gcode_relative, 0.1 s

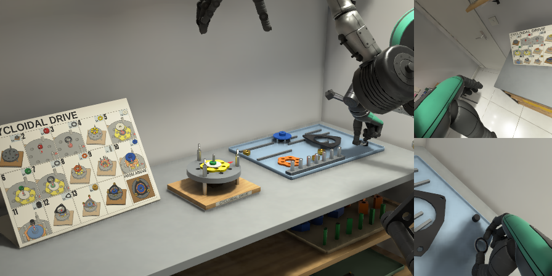R 59 -604 836, 1 -1 -100, -72 -70 0, 15, tips 17 25 107, 17 66 108, 6 43 68, -10 40 61, -21 40 54. L 540 188 1366, 0 1 -100, -100 0 0, 96, tips 15 12 123, 21 -106 124, 4 -106 125, -13 -107 122, -28 -104 102. Base. Camera 624 1385 1572, -2 -94 -34, -100 3 0

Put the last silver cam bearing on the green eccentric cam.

T1 G91 G1 X19.2 Y6.9 Z9.4 A0.0 B0.0 C3.6 S0.4
T1 M100 (thumb) 0.5 1.7 0.2
T1 M100 (middle) 0.0 0.0 -1.8
T1 M100 (ring) 0.1 0.8 -1.4
T1 M100 (little) -0.2 1.3 -1.8
